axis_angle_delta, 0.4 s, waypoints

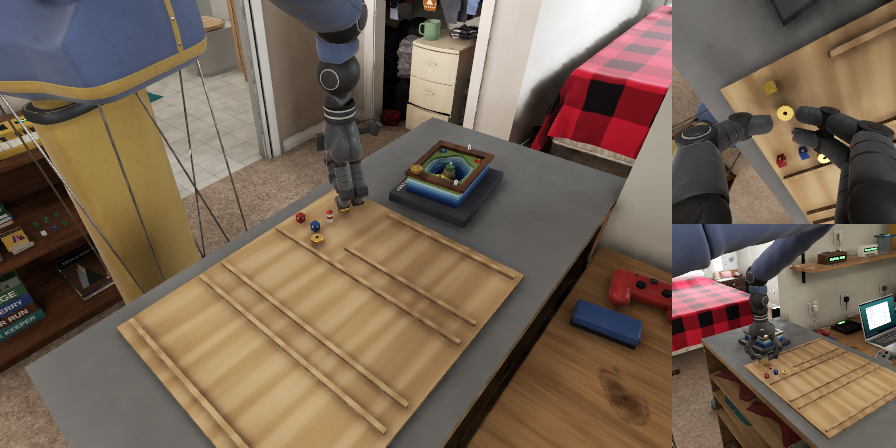R 632 -51 908, 0 0 -100, 69 -73 0, 24, tips 0 -24 159, 15 22 160, -15 23 160. Camera 953 -728 1438, -35 69 -63, 91 42 -4

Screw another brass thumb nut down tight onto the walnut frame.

position: -0.1 0.0 -3.1; rotation: 0.45 0.10 -0.89 0.1; gripper: 2.5; thumb: 0.0 0.0 0.0; index: 0.0 0.0 0.0; middle: 0.0 0.0 0.0
